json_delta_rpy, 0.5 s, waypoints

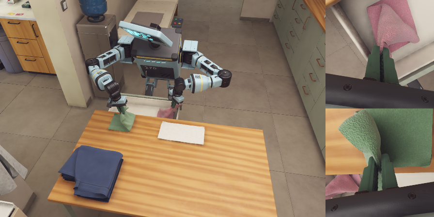R 601 -141 905, 3 22 -98, 4 -98 -22, 8. L 409 175 837, 1 -20 -98, -64 -75 14, 3. Base. Camera 1671 326 2033, -71 -13 -69, -17 98 0

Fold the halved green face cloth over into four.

{"right": {"position": {"x": 1.2, "y": -39.7, "z": -41.3}, "rotation": {"roll": 5.3, "pitch": 0.3, "yaw": 0.1}, "grip": 0.05}, "left": {"position": {"x": 0.2, "y": 0.0, "z": 0.4}, "rotation": {"roll": 0.0, "pitch": 0.0, "yaw": -0.1}, "grip": 0.00}, "base": {"forward": 0.1, "left": -0.2, "turn_left": 0.0}}
